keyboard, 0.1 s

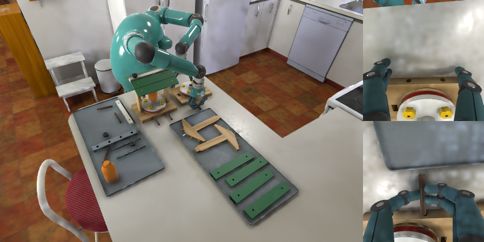R 87 864 1025, 0 100 0, -87 0 -50, 5, tips 0 -13 128, 12 9 129, -12 9 130. L -4 851 1255, -1 100 0, 91 1 42, 126, tips 0 75 145, 12 -74 147, -12 -74 147. Base. Camera 874, 0 69 72, 100 0 0

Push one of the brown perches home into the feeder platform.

R> x5 L> d1 s1
